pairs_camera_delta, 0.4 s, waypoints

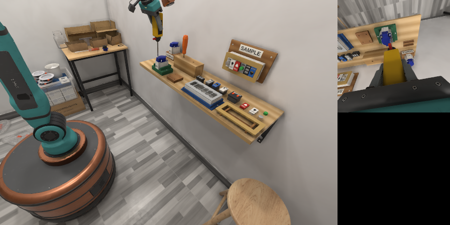R -59 -445 785, 29 50 82, -66 -52 55, 42. Base. Camera 1290, 4 -74 -67

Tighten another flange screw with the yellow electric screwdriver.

position x=+29 y=-21 z=+9 rotation rx=-0.1 ry=+3.1 rz=+2.7 grip=-10 | base forward=+0 left=+0 turn_left=+0.0
